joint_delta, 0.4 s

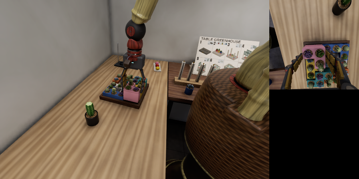R joints -40 15 44 99 2 22 80, 388 307 96, -1 1 -100, 67 74 0, 82. Torso joints 365. Base. Camera -100 534 464, 74 -36 -57, -41 -91 4

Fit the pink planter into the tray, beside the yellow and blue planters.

R500520511489502478498488 B500500500
